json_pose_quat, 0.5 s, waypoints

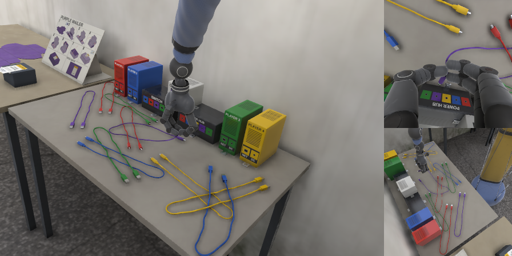R 480 -791 74, 7 -6 -100, 53 85 -1, 0, tips 0 -12 159, 15 5 160, -15 7 160. Base. Camera -518 -732 673, 86 -9 -50, -4 -99 11
{"arm": {"position": [0.480, -0.791, 0.074], "rotation": [0.042, 0.277, 0.960, -0.020], "gripper": 0.000, "thumb": [0.000, -0.012, 0.159], "index": [0.015, 0.005, 0.160], "middle": [-0.015, 0.007, 0.160]}, "base": [0.000, 0.000, 0.000]}

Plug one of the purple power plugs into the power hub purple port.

{"arm": {"position": [0.487, -0.811, 0.048], "rotation": [0.049, 0.184, 0.981, -0.029], "thumb": [0.000, -0.008, 0.156], "index": [0.015, 0.003, 0.159], "middle": [-0.015, 0.004, 0.158]}}
